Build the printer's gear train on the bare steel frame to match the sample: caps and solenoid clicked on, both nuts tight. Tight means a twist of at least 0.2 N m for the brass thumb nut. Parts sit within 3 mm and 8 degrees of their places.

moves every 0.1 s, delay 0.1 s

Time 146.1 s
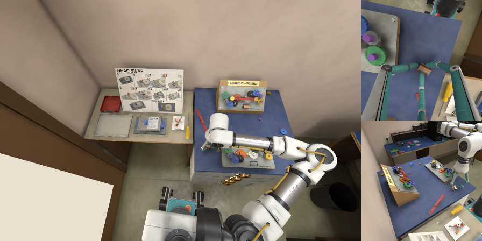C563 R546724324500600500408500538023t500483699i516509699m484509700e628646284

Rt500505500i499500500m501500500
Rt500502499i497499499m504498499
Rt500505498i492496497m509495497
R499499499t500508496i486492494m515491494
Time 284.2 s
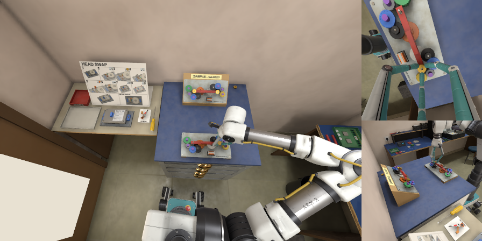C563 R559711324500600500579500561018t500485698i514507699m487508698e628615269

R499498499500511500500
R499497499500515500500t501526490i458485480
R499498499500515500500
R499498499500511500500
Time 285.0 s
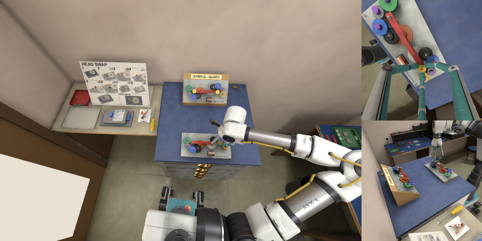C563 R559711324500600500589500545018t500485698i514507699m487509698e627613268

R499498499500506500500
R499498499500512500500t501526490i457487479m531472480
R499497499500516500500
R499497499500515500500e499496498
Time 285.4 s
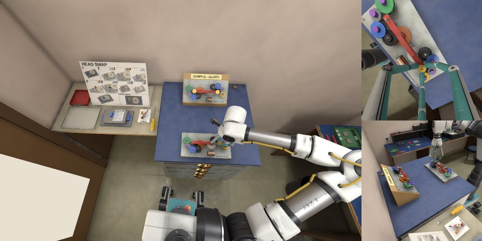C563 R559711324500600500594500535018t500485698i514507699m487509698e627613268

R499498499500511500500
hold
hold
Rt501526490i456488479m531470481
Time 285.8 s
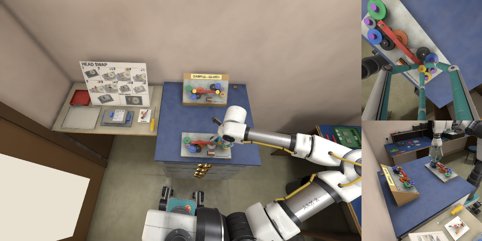C563 R559712324500600500596500527018t500485698i514507699m488509698e626612268

hold
hold
R499497499500506500500
R499497499500511500500
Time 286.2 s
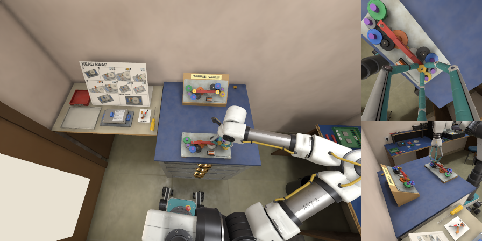C563 R559712324500600500597500526018t500485698i514507699m487509698e626612268

R499498499500516500500t501526490i456489479m530470480
R499498499500516499500
R499498499500511499500
hold
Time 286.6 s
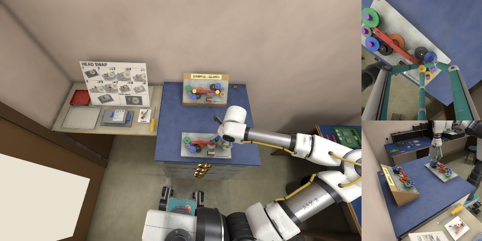C563 R559712324500600500600500510018t500485698i514507699m487509698e626611268

hold
Rt501526490i455490478m530469480
hold
R499498499500502500500
R499497499500504500500
R499497499500507500500t501526490i455491478m529468480
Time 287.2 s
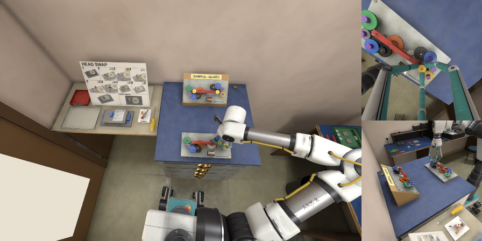C563 R559712324500600500600500508018t500485698i514507699m487509698e626611268

R499498499501509500500
R499498499501509500500t501526490
R499497499500507500500t501526490i455491479
Rt501526490
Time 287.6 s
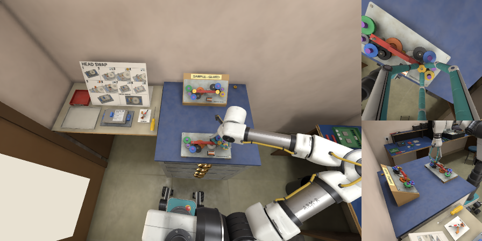C563 R559712325500600500600500499018t500485698i514507698m487508698e626611268

Rt501526490m529468480
Rt501526490
R499498499t501526490m529467480
Rt501520493i469487486m525480487
Rt500507498i488498496m508491496
Rt500499500i500501500m499500500
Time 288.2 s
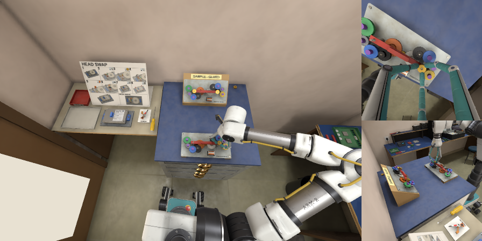C563 R559712324500600500600500498019t500484698i515506699m488510698e626611268

Rt500499500i500502500
Rt500499500i501502500m498500500
Rt500499500i501502500m498500500
hold
Rt500499500
R499498499
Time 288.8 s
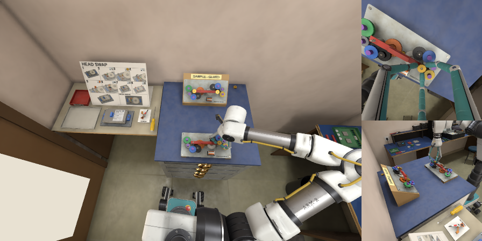C563 R559711325500600500600500497025t500481698i517509699m484511699e626611268

R499493499
R499487499t500499500i501501500m498500500
R498481499t500498501i502502501
R498478499t500498501m497501501e500492491
R498483499t500498501
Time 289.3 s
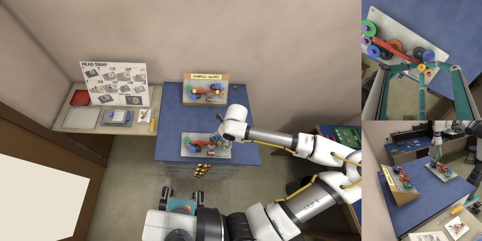C563 R559707325500600500600500497028t500479699i518510699m482511699e625609266

hold
R499497499
hold
hold
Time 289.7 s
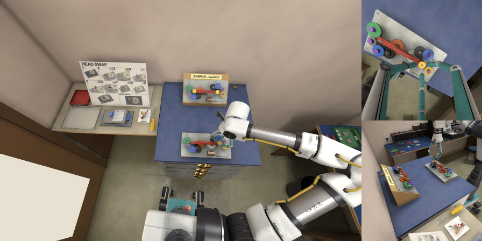C563 R559704324500600500600500497031t500478700i519511700m481511700e625607265

hold
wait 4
B502496500
B508486500
R500500500 B516472501
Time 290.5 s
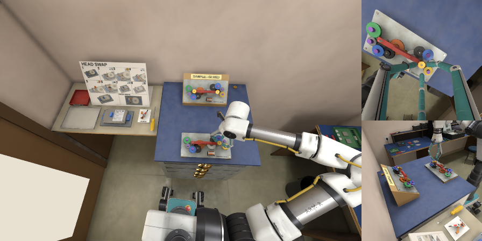C563 R561703325501600500600499497031t500478700i519511700m481511700e628607266

B523460501
B525455501
B524458501
B519469500
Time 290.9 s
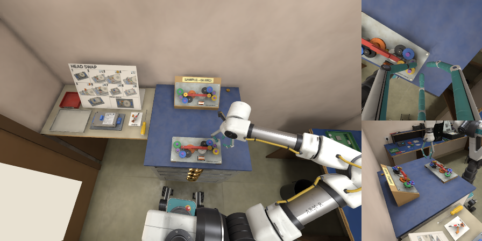C563 R560704324500600499600500497031t500478700i519511700m481511700e626608264

B510484500
hold
hold
hold
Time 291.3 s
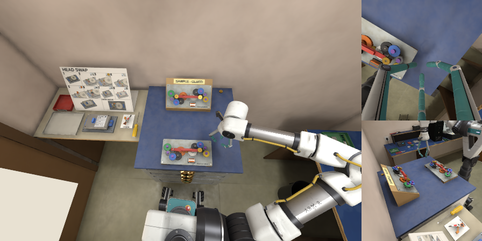C563 R556704325500600500600500497031t500478700i519511700m481511700e620606268

hold
hold
hold
hold
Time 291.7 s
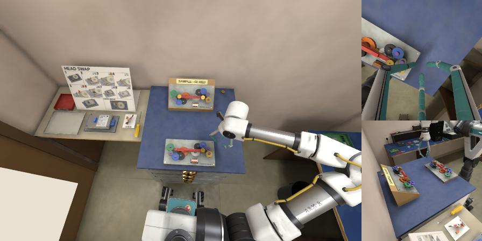C563 R559704324500600500600500497031t500478700i519511700m481511700e625607266

hold
hold
hold
hold
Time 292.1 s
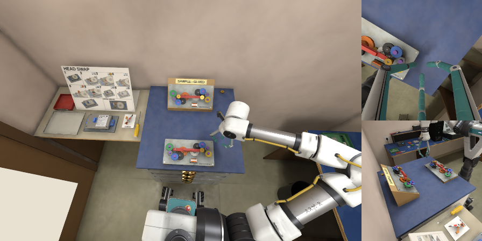C563 R559704324500600500600500497031t500478700i519511700m481511700e625607266

hold
R499498499
hold
Re503507497
Re503510497
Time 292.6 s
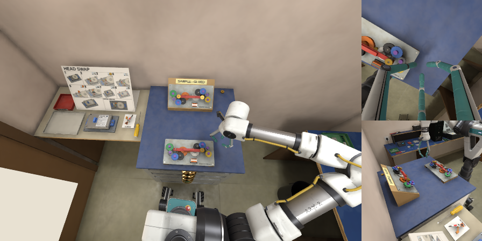C563 R559704324500600500600500497031t500478700i519511700m481511700e625607266

Re504513496
R499497500e504513496
Re504516496
Re504518496
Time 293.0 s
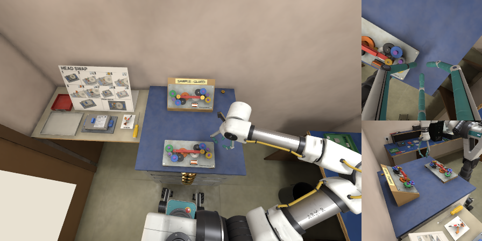C563 R558699320500600500600500497031t500478700i519511700m481511700e625606260

R499498499e505520497
Re505520497
Re505521498
Re504522499
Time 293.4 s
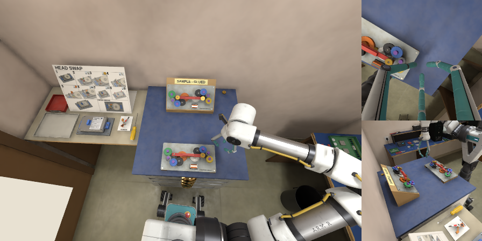C563 R558690312500600500600500497031t500478700i519511700m481511700e625605251

Re504523499
Re504524499
R498498498e504525500
Re504525501
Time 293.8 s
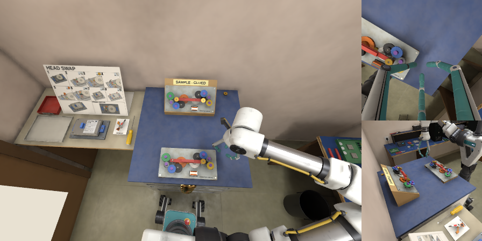C563 R556680301500600500600500497031t500478700i519511700m481511700e624602240

Re504524502
R499499499e504522503
Re503520503
R499500499e503518503
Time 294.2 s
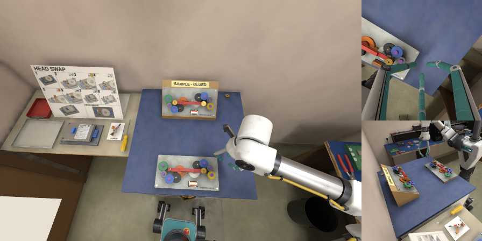C563 R554670288500600500600500497031t500478700i519511700m481511700e623599228

Re503516503
Re502513503
R498500499
Re502508502
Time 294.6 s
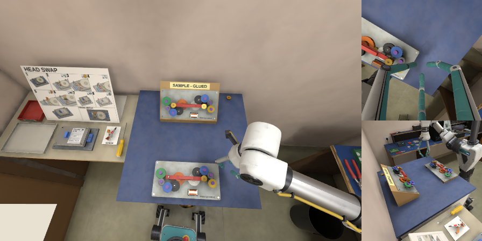C563 R553663280500600500600500497031t500478700i519511700m481511700e622597221

hold
hold
hold
R499499499
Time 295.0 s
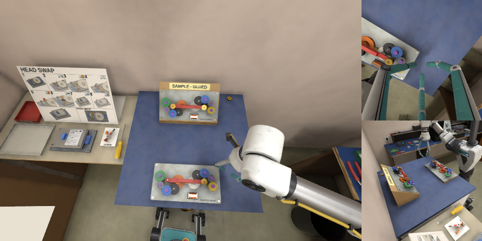C563 R553662278500600500600500497031t500478700i519511700m481511700e622596219

hold
hold
R505501511501494500500t500497500i503502500m497501500e507515510
R511503524502489500500e512528521
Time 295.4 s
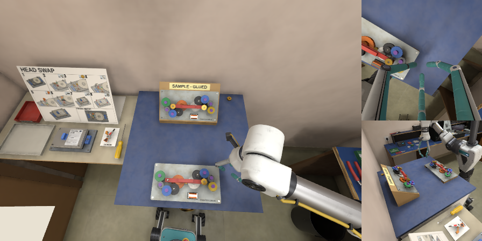C563 R553662278500600500600500497031t500478700i519511700m481511700e622597220

R519505540503485500500m498501500e513534527
R525507549503485499500
R527507554503485499500
R528507556503484498500
